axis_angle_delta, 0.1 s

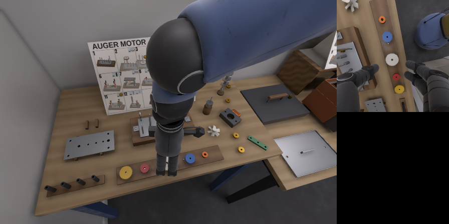R 697 -59 112, 0 0 -100, -88 47 0, 67, tips 0 -48 177, 15 41 178, -15 41 178. Base. Camera 530 34 588, 53 -28 -80, -42 -91 4

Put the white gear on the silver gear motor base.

position: 0.3 0.0 -2.8; rotation: 0.03 -0.03 1.00 13.0; gripper: 5.9; thumb: 0.0 0.5 -0.1; index: 0.0 -0.7 -0.1; middle: 0.0 -0.7 -0.1
base: 0.0 0.0 0.0
